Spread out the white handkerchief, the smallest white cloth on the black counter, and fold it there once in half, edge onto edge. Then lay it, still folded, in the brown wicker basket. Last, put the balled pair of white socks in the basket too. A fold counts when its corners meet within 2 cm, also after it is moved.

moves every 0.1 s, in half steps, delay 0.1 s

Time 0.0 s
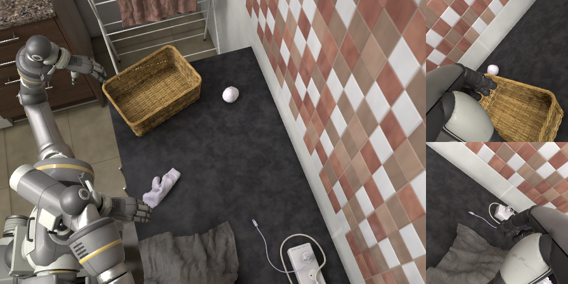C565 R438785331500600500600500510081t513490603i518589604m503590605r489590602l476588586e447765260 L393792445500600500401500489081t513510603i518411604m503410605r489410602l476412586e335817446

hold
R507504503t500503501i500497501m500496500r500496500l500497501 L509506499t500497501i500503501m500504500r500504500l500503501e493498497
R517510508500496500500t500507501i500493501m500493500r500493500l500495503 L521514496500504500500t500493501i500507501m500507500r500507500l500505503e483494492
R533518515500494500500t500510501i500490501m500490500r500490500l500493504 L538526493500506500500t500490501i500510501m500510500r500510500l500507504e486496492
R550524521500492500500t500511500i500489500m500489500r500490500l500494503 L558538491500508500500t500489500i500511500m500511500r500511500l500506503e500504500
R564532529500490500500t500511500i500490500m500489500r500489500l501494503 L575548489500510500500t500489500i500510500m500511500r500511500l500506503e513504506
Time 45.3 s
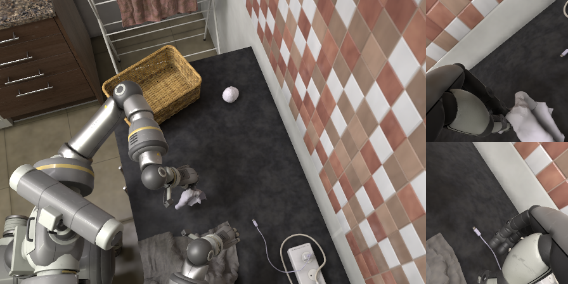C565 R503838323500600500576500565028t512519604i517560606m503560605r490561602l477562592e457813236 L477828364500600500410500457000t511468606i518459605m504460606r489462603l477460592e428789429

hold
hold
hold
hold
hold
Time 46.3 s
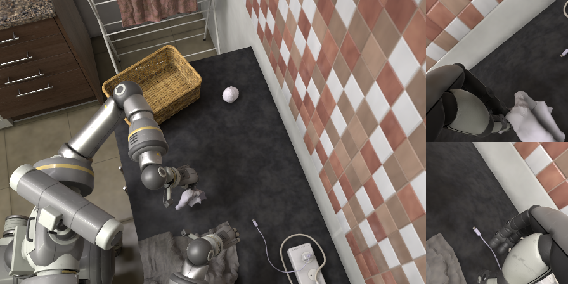C565 R503838323500600500576500565028t512519604i517560606m503560605r490561602l477562592e457813236 L477828364500600500410500457000t511468606i518459605m504460606r489462603l477460592e428789429

L498500513507506515500
L496500517510510520500
L495500522510512524500
L494500525511512526500
L494500525512512528500
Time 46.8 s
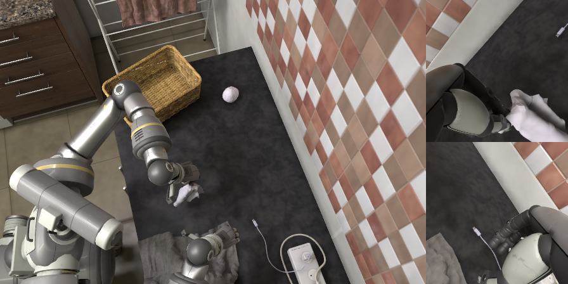C565 R503838323500600500576500565028t512519604i517560606m503560605r490561602l477562592e457813236 L475828369483598508408487464000t511468606i518459605m504460606r489462603l477460592e427788429

L493500523512514528500e496480493
L493500523512514528500e498478489
L493500523514514527500e498480492
L496502521512512523500e496478490
L497500518510510520500
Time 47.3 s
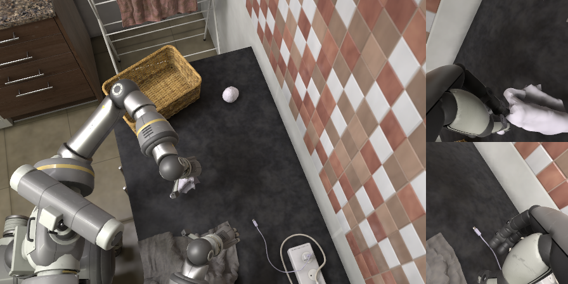C565 R504838323500600500576500565028t512519604i517560606m503560605r490561602l477562592e457813236 L473828376461589523410467473000t511468606i518459605m504459606r489462603l477460592e427784427

L494500513507506515500
L498504508505504511500
L500502504
hold
hold
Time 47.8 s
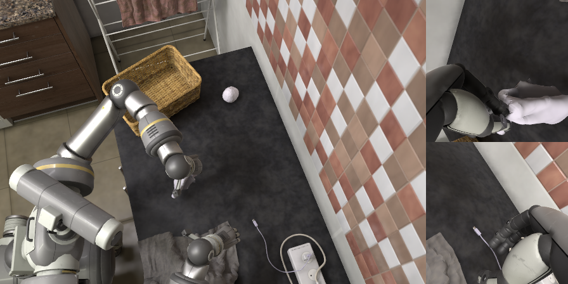C565 R504838323500600500576500565028t512519604i517560606m503560605r490561602l477562592e457813236 L472828378453583529412459475000t511468606i518459605m504459606r489462603l477460592e427782426

hold
hold
hold
hold
hold
